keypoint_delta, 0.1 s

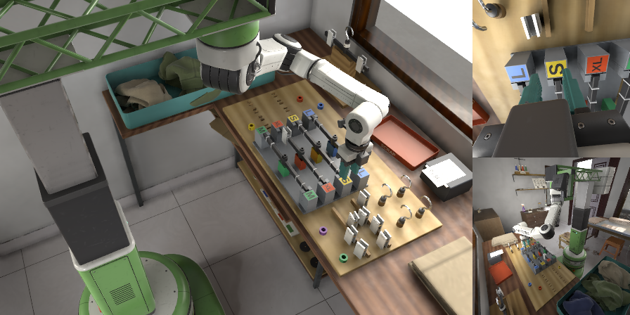R 330 1105 915, -1 100 0, -87 -1 -50, 34. Base. Camera 1223, -1 75 66, 100 2 0

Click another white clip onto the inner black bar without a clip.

R532508463503500502503501501 B500500500
